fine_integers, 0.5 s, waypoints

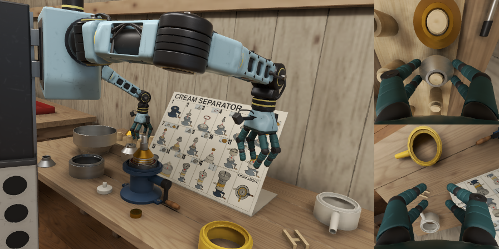R 451 -414 231, 0 0 -100, 0 100 0, 37, tips 19 -26 132, 19 27 131, -19 26 131, -19 -25 131. L 469 473 38, 0 0 -100, 91 41 0, 57, tips 18 37 131, 19 -37 131, -19 -37 131, -19 37 131. Base. Camera -76 -939 473, 49 84 -22, 87 -49 9
45121,-41443,23054,-49,31414,72,3679,1893,-2631,13159,1857,2668,13133,-1857,2569,13080,-1857,-2538,13103,46864,47279,3822,-17117,-26332,-10,5715,1826,3662,13118,1857,-3674,13117,-1857,-3735,13140,-1857,3705,13113,0,0,0

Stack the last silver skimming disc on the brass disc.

45133,-41428,23054,-48,31413,95,3682,1893,-2616,13156,1857,2637,13127,-1857,2551,13084,-1857,-2571,13109,46844,47252,5780,-17209,-26258,3,3823,1828,2371,12913,1857,-1827,12817,-1857,-1880,12841,-1857,1826,12816,8,4,-4
